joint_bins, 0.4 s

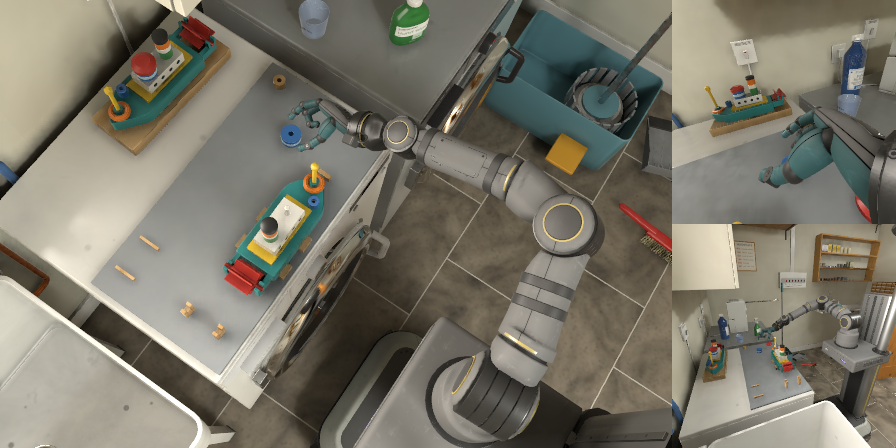R joints 87 69 66 95 -3 9 -4, 574 -229 113, 51 63 -58, 78 -63 0, 35, tips 13 7 105, 13 72 105, 6 37 63. Torso joints 578. Base. Camera 244 220 1264, 14 -28 -95, -82 -57 5

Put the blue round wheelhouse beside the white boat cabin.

119 156 125 98 121 135 115 111 128 128 128 128 128 128 128 128 128 128 128 128 128
